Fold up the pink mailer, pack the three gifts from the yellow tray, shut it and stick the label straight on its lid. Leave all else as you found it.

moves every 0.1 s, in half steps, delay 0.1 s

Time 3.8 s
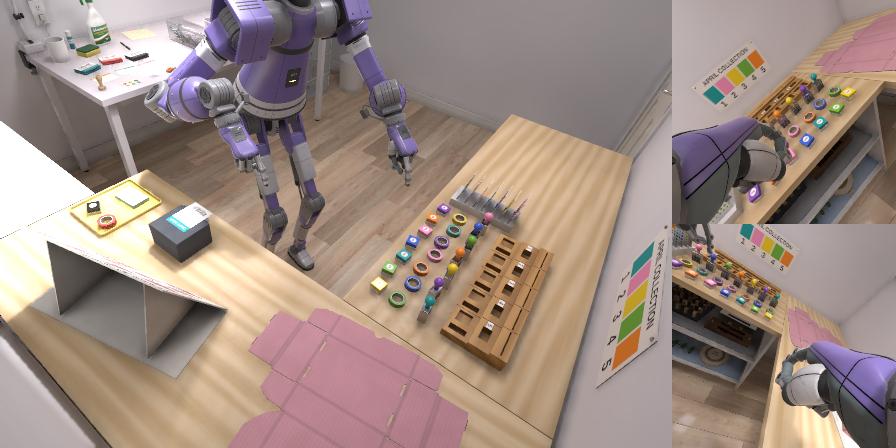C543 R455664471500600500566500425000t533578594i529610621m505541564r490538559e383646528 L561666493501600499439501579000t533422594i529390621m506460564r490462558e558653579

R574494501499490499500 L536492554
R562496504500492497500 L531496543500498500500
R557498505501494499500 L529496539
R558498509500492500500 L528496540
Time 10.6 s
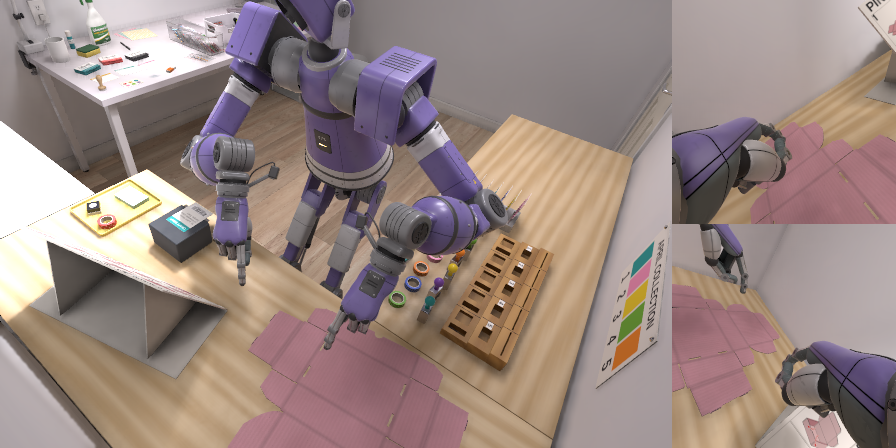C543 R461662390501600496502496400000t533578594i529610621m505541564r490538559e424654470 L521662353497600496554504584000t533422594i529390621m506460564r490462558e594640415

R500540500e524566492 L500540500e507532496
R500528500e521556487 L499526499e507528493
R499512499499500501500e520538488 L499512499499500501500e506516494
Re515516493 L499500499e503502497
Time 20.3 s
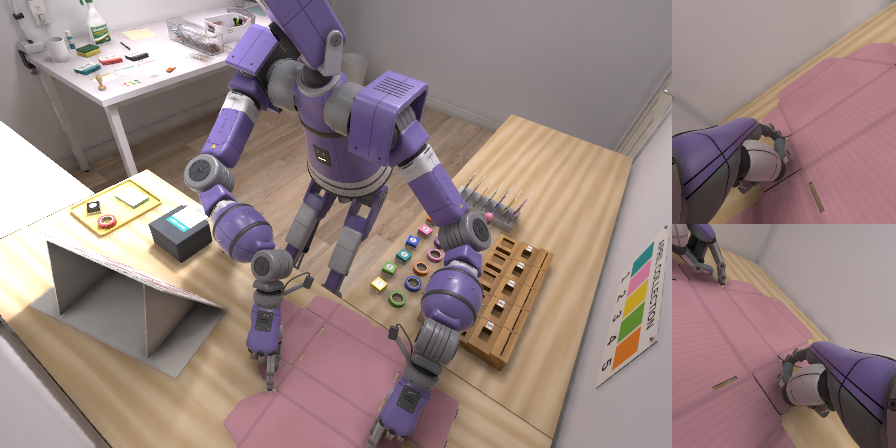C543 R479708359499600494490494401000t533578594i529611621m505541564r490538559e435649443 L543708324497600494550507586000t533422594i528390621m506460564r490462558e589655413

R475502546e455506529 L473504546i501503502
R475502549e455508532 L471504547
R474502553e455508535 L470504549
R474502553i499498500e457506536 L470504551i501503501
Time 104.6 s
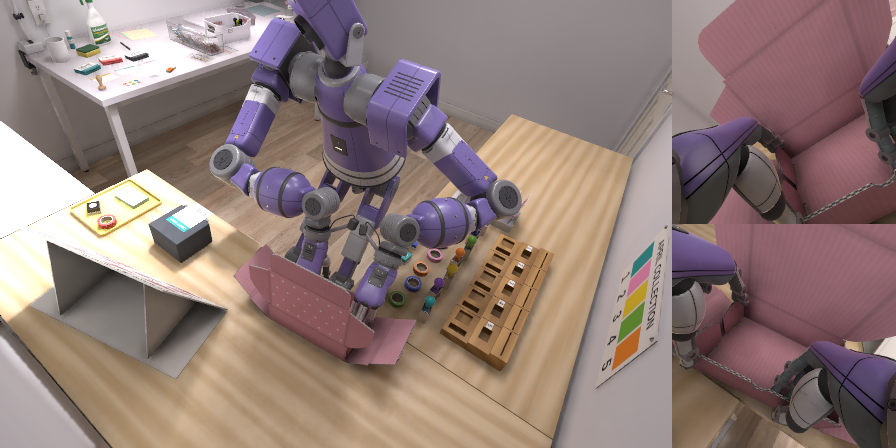C543 R508697405530594515451529418015t515531624i528561625m506561624r490542558e444654463 L530692379494599488544514589096t515511623i524394624m507393625r490460566e613647438

Ri497504500r500499505
Rt500499500r500498504 Lt501495502m499507502
Ri498500500 Lt501496501
Lm499508501
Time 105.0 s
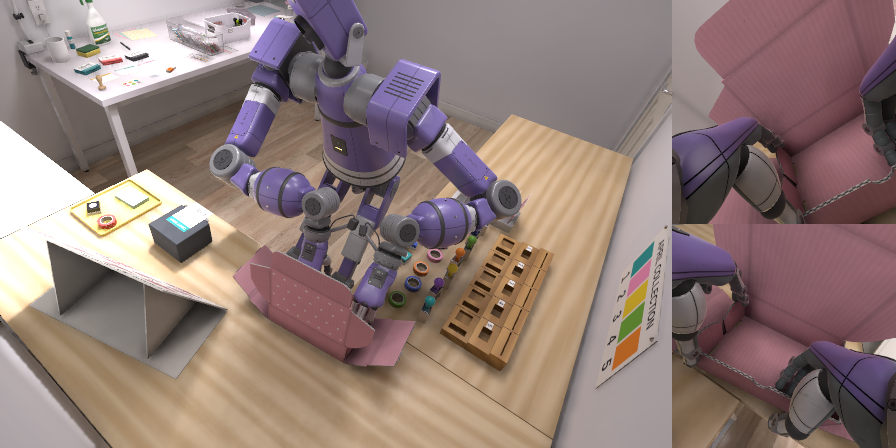C543 R508697405530594515451529417031t515524624i524570625m506570625r490541565e444654463 L530692379494599487544514589096t515510624i524394624m507393625r490460566e612647438

R499498499t500497500i500503500m500503500r500500501
R499480499t500494500i500506500m500506500e491480489 Lt501495502
R500460497m500506500e485460478
R501450499e484450473
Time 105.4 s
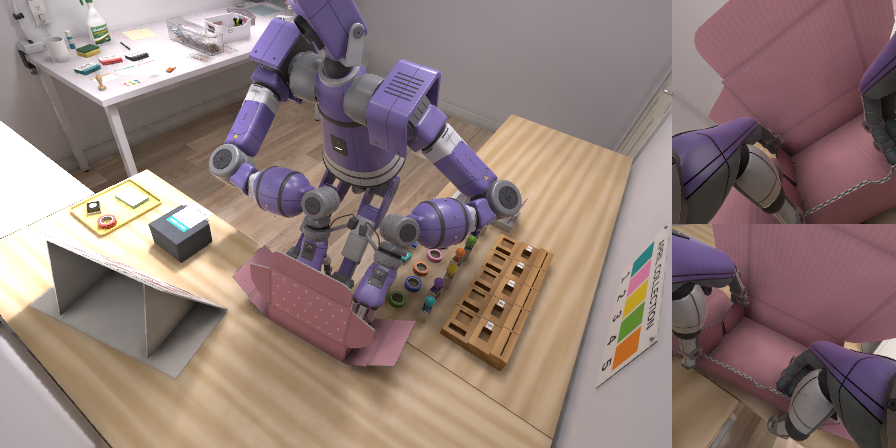C543 R508695405530594515451529417037t515521624i524573625m506573625r490540566e444652462 L530692379494599488544514589096t515511623i524394624m506395625r490460566e612647438

R497448500500496500500e481450479
R477442506494486503500e462454494 Lt501496501
R455436512486474506500 Lm500505502
R442440517483468506500 Lt501496501
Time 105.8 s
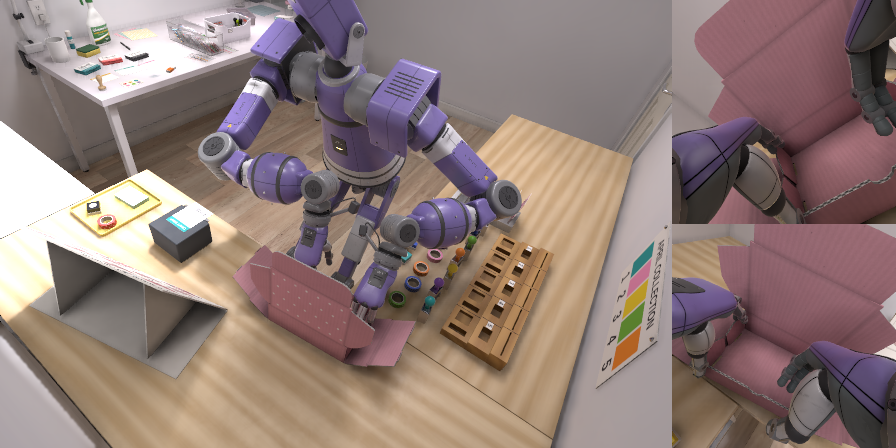C543 R505682406527595514457525413044t515518624i524576625m506576625r490540566e434639459 L530692379494599488544514589096t516512623i524394624m506395625r490460566e612647438

R435448518483466506500
R428464523485466507500 Lt501496501m499504501
R423480526485468507500
R418494527485468507500
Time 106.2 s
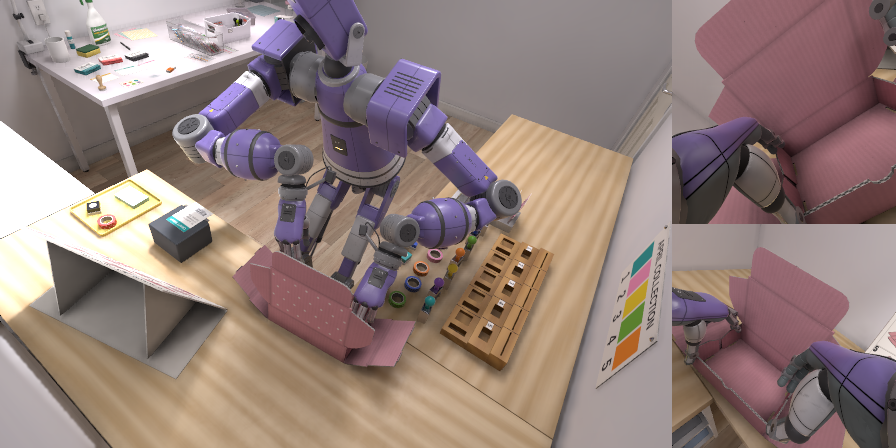C543 R489672411520598507480511403044t515518624i524576625m506576625r490540566e417634471 L530692379494599488544514589096t516512622i524394624m506395626r490460566e612647438

R418506527486468506500 Lt500496501
R417516528483468506500 Lt500498500
R420520528483468506500 Lt500500499m500503501
R420526528485468507500 Lt500503499
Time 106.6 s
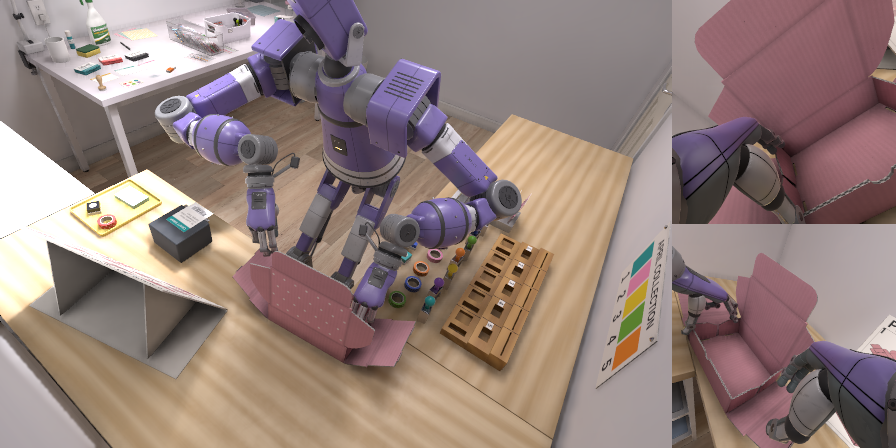C543 R474673416515599499501499400044t515518624i524576625m506576625r490540566e406634486 L530692379494599488544514589096t515513622i524394624m506395625r490460566e612647438

R424532527485468507500 Lt500504499m501503501
R433544524483468506500 Lm501502501
R447558518483468506500 Lt500501500
R470572510483468506500
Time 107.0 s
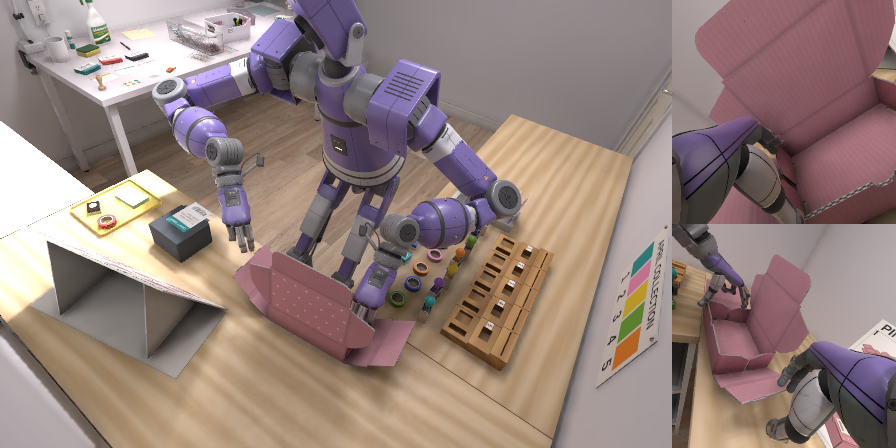C543 R457680422511599490526487404044t515518624i524576625m506576625r490540566e398632509 L530692378494599487544514589096t515518620i524394624m506395625r490460566e612647438

R490576502486470506500
R499552499490480504500 Lm500501501
hold
hold
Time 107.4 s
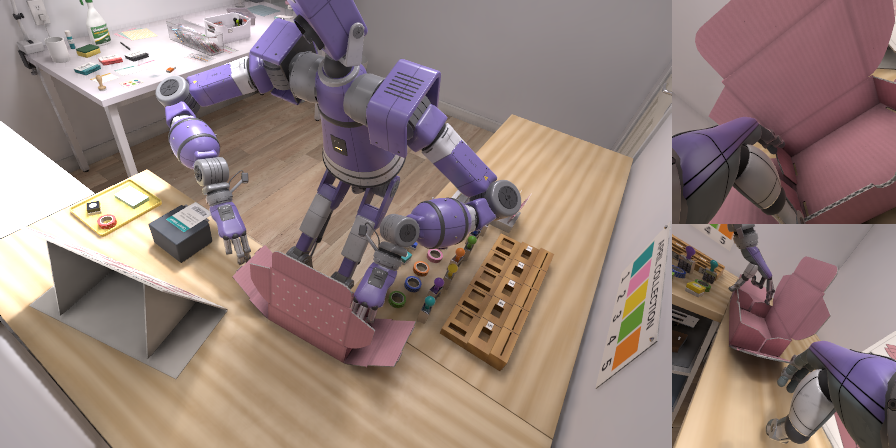C543 R453694423510598481546479414044t515518624i524576625m506576625r490540566e398635514 L530692378494599487543514589096t515518620i524394624m507395625r490460566e612648438

Lt500498501m500501501
hold
hold
R500500497 Lt500498500
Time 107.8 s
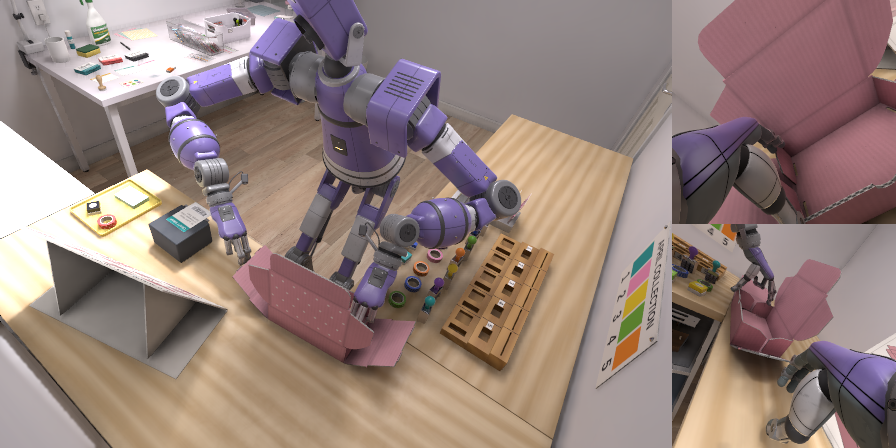C543 R453694423510598481546479414044t515518624i524576625m506576625r490540566e398634514 L530692379494599487543514589096t515518620i524394624m507393625r490460566e612648438

R501500496
hold
Lt500499501m500503501
hold
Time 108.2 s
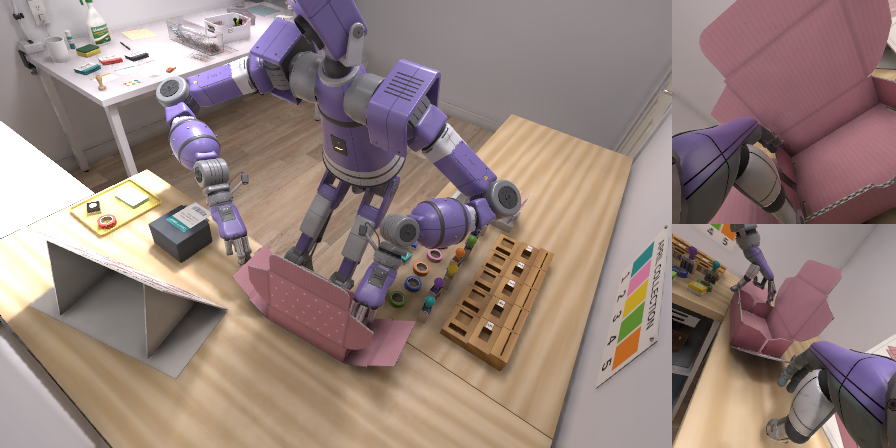C543 R453694423510598481546479414044t515518624i524576625m506576625r490540566e398635514 L530692379494599487543514589096t514518620i524394624m506393625r490460566e612648438

Lm500504501
R508498491497492497500
R522494477490480493500e497480469
R535484467487470490500e495466451
R538470464486468489500e498462448 Lt500498501
